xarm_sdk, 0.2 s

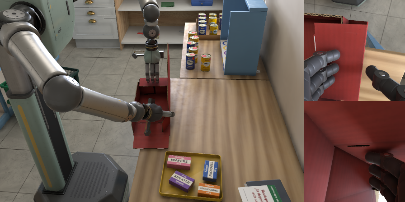R 533 -77 838, 40 72 -57, -92 35 -20, 51, tips 0 -38 145, 23 25 143, 0 30 147, -23 30 147. L 460 145 893, 0 -5 -100, -7 100 -5, 41, tips 0 27 145, 23 -30 147, 0 -32 147, -23 -38 147. Base. Camera 647 -1095 1642, -13 80 -58, 99 12 -5
right.set_servo_cartesian([533.4, -76.7, 837.5, -160.6, 52.6, -95.3])
right.set_gripper_position(342)
right.move_thumb(0.0, -38.5, 145.3)
right.move_index(23.0, 24.7, 143.1)
right.move_middle(0.0, 29.9, 147.1)
right.move_ring(-23.0, 29.9, 147.1)
left.set_servo_cartesian([460.3, 145.2, 893.0, -177.1, -0.2, -176.3])
left.set_gripper_position(275)
left.move_thumb(0.0, 26.8, 144.6)
left.move_index(23.0, -30.3, 146.5)
left.move_middle(0.0, -31.7, 146.5)
left.move_ring(-23.0, -38.4, 146.8)
base.move(0.0, 0.0, 0.0)

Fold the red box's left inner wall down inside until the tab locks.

right.set_servo_cartesian([533.9, -81.3, 822.4, -161.5, 51.9, -96.5])
right.set_gripper_position(316)
right.move_thumb(0.0, -34.3, 144.8)
right.move_index(23.0, 29.8, 146.2)
right.move_middle(0.0, 29.8, 147.1)
right.move_ring(-23.0, 29.8, 147.1)
left.set_servo_cartesian([461.2, 148.4, 883.1, -174.0, -0.2, -176.3])
left.set_gripper_position(417)
left.move_thumb(0.0, 34.7, 144.6)
left.move_index(23.0, -36.0, 147.5)
left.move_middle(0.0, -45.5, 147.5)
left.move_ring(-23.0, -49.8, 146.8)
